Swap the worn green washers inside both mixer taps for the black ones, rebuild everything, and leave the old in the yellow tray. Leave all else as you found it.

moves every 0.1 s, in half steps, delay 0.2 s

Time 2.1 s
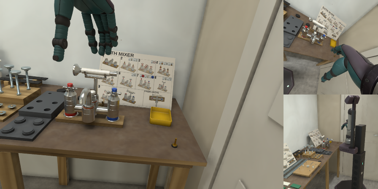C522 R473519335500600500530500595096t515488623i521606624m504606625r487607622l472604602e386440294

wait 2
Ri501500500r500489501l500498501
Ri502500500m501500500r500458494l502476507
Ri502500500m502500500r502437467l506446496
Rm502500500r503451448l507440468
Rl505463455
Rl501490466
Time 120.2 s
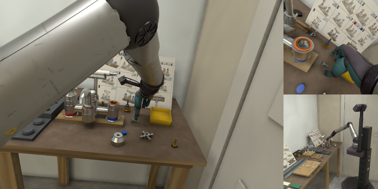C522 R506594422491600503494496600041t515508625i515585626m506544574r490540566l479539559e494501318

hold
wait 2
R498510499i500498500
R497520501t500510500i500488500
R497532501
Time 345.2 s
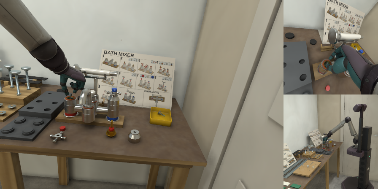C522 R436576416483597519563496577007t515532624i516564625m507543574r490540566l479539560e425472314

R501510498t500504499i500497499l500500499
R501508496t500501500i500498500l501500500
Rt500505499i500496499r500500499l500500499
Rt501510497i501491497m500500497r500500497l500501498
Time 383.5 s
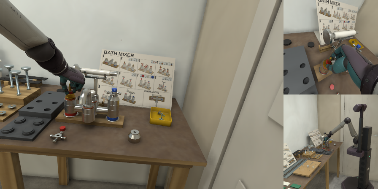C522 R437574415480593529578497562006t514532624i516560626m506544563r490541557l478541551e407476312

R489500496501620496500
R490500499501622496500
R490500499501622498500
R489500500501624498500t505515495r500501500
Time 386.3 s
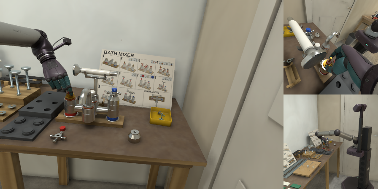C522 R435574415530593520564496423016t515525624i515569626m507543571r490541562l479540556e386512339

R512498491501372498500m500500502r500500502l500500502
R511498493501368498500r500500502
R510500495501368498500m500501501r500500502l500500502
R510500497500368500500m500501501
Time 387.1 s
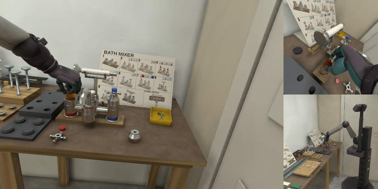C522 R437574415487594532589497545017t517524624i515569626m507543574r490540566l478539559e399480313

R504494501502440501500
R504496501502446501500e623472501
R506494502504450501500
R504494501504452501500
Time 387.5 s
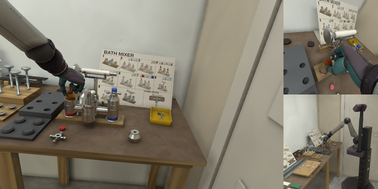C522 R437575415476594526568497573016t515525624i515569626m507543574r490540566l478539559e419473312

R504494501502454501500
R504494501502456501500e630502499
R504490501502464501500
R502492501
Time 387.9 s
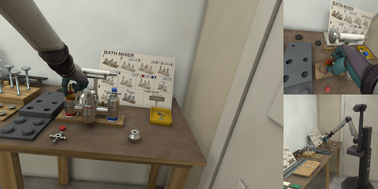C522 R437575416470594519547497588016t515525624i515569626m507543574r490540566l478539559e438471312

hold
hold
hold
hold
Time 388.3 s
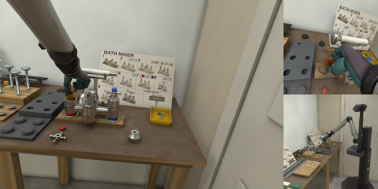C522 R437574416468593517539496592016t515525624i515569626m507543574r490540566l478539559e446472312

Rt500501500i500497500
Rt500505500i500493500
Rt500505500
Rt500505500i500493500
Rt500499500i501493500
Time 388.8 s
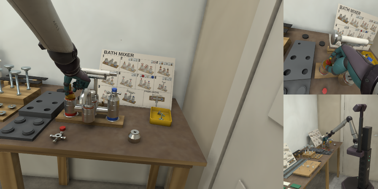C522 R437574416468593517539496592011t515528625i515565626m507543574r490540566l478539559e447472312

Rt500501499i500497499
Rt500507498i501492497m500500499r500500499
Rt501512497i502490496m500500497r500500497l501500497
Rt500507499i501493498
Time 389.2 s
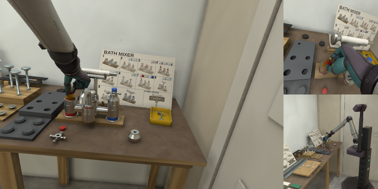C522 R437574416468593517539496592008t515529624i515560626m507543574r490540566l478539559e447472312

R501500496500508500500m500500497r500500497
R499500496500520500500m500500497r500500497l500500498
R499500496500532500500m500500497r500500497l500500498
R498500493500540500500t500507498i501491497m500500497r500500497l500500498
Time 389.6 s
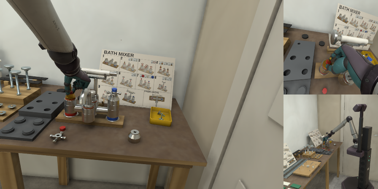C522 R437574416469593518542497591007t515530624i516560626m507544570r490540562l479540556e444471312

R498500493500544500500t501509498i502490497m500500497r500501497l500501498e371506499
R498500493500546500500t501510497i502488496m500500497l500501498
R498500495501548498500t501511497i502487495m500500497r500501498l500501498e374520498
R498500495501548498500t502512497i502485495l500501498
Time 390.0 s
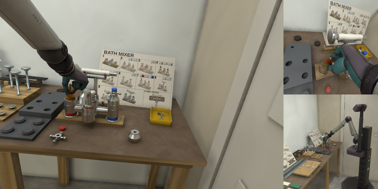C522 R437574415473593524560497580006t515531624i516560626m507544566r490541558l478540553e426471312

R498500495501554498500t502513497m500501498r499501498
R496500494501572498500t502513496l500501499e361550502
R494500494501594498500r500501499
R491498495501610498500r500502499
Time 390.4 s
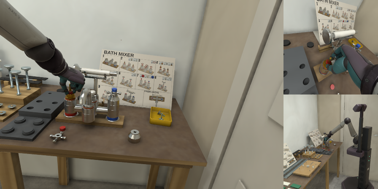C522 R437574415481593530580497560006t515531624i516560626m507545563r490541556l478542551e407476312

R491498497501620496500
R489498496501622498500
R488500498501624498500
R489500500501622498500
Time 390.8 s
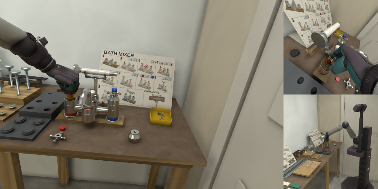C522 R436574415502594535600497504007t514530624i516559625m507545563r490543556l478542551e386489316

R489500502501622498500
R490500503501622498500
R492500506500620500500t505514497
R492500504500606500500
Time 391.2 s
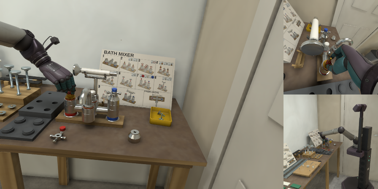C522 R435574415524593528582496442006t513531624i516560626m507545563r490543556l478542551e382506331

R494500504497588501500
R497500501497556501500
hold
R501500498500512500500
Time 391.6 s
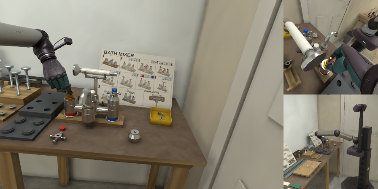C522 R435574415534593512543496410006t514532624i515560626m507545563r490543556l478542551e392518346

hold
Rt504508497i502489496m500500499
Rt503504499i501493498
Rt502503499i501495498m500500501r500500501
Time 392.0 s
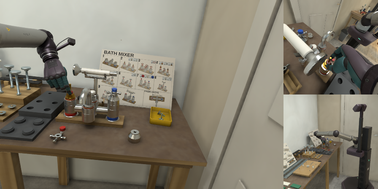C522 R435574415535593510538496408006t515531624i516560626m507545563r490543556l478542551e393519348

R503498499499496502500t500501500i500498500m500500501r500500501
R503498499499492502500t500499500i500501500r500500499
R503498497500490500500t500497500i500503500r500500499
R503500497500490500500t500495500i499506499r500499500
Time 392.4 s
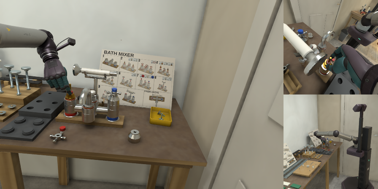C522 R435574415534593511540496408008t515530624i515562626m507545563r490543556l478542551e393519347

R503500497500486500500t500493500i499508499m500498503r500498504l500500503
R504498495500478500500t500497500i499505500m500498505l501498505
R502498494502460501500i500501500m499499507r500499507l501497504
R503498492502438501500t500501500m499500506r500499505l501498504
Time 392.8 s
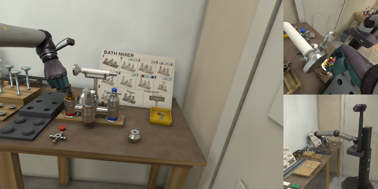C522 R435574416533593513546496412017t515524624i515569625m507543566r490541559l478541554e391517345

R505496491502412501500m500500502r500500504l500500503
R510496491500392500500m500500502r500500502l500500503
R510496491501378498500m500500502r500500502
R512498491501370498500
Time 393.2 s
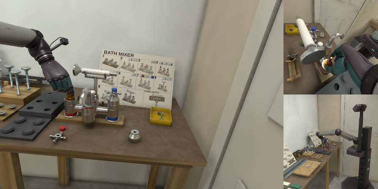C522 R435574415525593526577497436016t515525624i515569625m507543571r490541564l478540558e383508333

R511498493501368498500m500501502
R510500495501368498500
R510500497501368498500
R510500497500372500500
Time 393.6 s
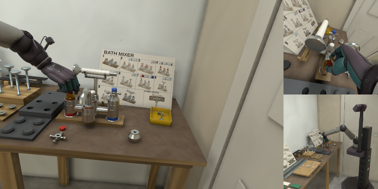C522 R436574415503593535600497500016t515525624i515569625m506543574r490540566l479539559e385491317

R507498498502392501500
R505496498502416501500t499501500
R502494501504434499500
R504494501503444499500e617466499
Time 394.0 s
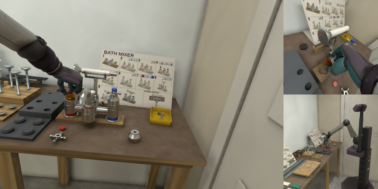C522 R437575415482594530582497558016t515525624i515569625m507543574r490540566l479539559e406477312

R504496501502448501500
R506496502502450501500
R506494502502452501500e632488500
R504492501502454501500
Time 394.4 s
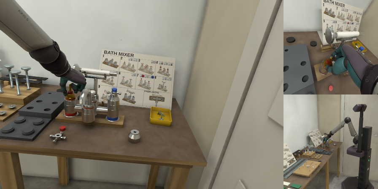C522 R437575415474594524561497579016t515525624i515569625m507543574r490540566l479539559e424472313

R504492501502458501500
R504492501502468501500
hold
R502494501501492503500
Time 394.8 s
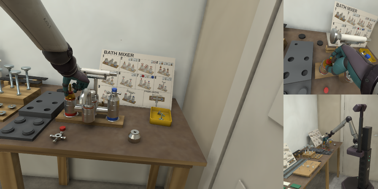C522 R437574416470594518542496591016t515525624i515569625m507543574r490540566l479539559e443471312

R499498497
hold
hold
Rt500505500i500495500
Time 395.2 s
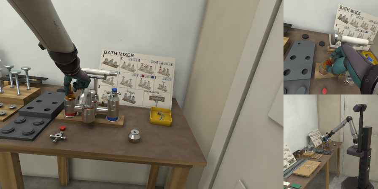C522 R437574416468593517538496592016t515525624i515569625m507543574r490540566l479539559e447472312

hold
Rt500505500i500495500
Rt500499500i500495500
Ri501495500
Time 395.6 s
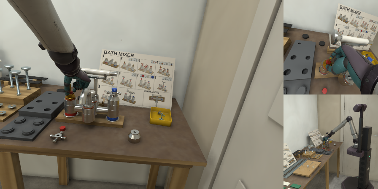C522 R437574416468593517538496592010t515528625i515564625m507543574r490540566l479539559e447472312

Ri501495500
Rt500504499i500497499
Rt501510498i501492497m500500499r500500499l500500499
Rt501514496i502488495m500500497r500500497l501500497
Rt501514496i502486495
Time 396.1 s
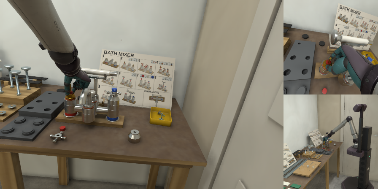C522 R437574416468593517539496592008t515529624i516560625m506544574r490540566l478539559e447472312

R501500498m500500497r500500497l501501497
R501500498500512500500m500500497r500500497
R499502496500524500500m500500497l500500498
R498502495500536500500m500500497r500500497l500500498
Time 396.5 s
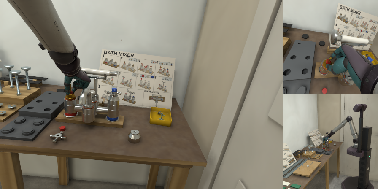C522 R437574416468593517539497592006t516531624i516560625m507544570r490540562l479540555e446472312

R498502495500542500500
R498502495501546498500m500500497r500501497l500501498e364508501
R498500495501548498500
R498500495501548498500m500500497l500501498
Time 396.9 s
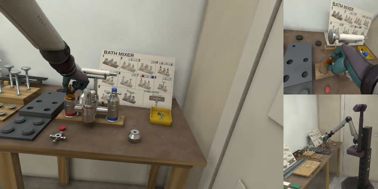C522 R437574415472593522557497582006t516531624i516560625m507544567r490541558l479540553e429471312

R498500495503548499500m500500497r499501499
R498502495501558498500e371538499
R496502494501578498500
R493500495501600498500m500501499r500501499l500501500
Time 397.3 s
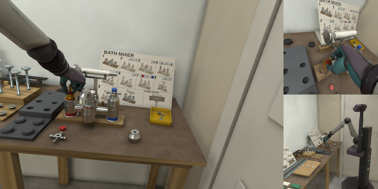C522 R437574415479593529576497565006t516531624i516560625m507544563r490542557l478541551e410475312

R491500495501614496500
R489500496501620496500e371610541
R488500498501622496500e406612560
R489500500501624498500
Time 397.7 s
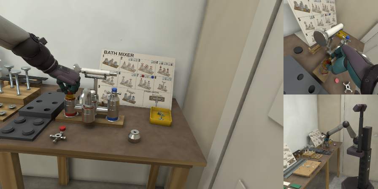C522 R436574415497594535599497516007t515531624i516560625m507545562r490542556l478542551e388487314

R489500500501624498500
R490500503501624498500
R490502505501622498500
R492502506498616499500
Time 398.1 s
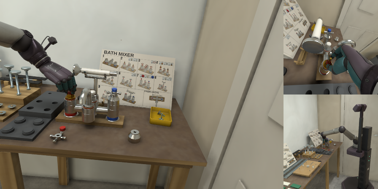C522 R435574415520593530588497452006t514531624i516560625m507545562r490543556l478542551e381504327

R494502504498602499500
R497500503497578501500
R500500500500548500500
hold
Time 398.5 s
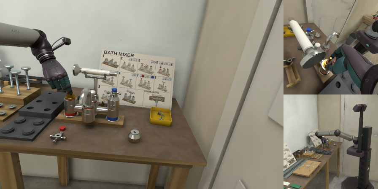C522 R435574415534593514548496412006t514532623i515561625m507545562r490543556l478542551e390517345

R501500498500510500500
hold
Rt503511497
hold
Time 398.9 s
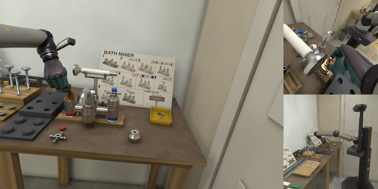C522 R435574415535593511538496408006t514531623i515560625m507545562r490543556l478542551e393520348

R503500497500498500500t502506499i501492498
R503500497500494500500t500501500i500499500
R503500497500492500500t500498500i500502500
R503500497500490500500t500496500i500504500
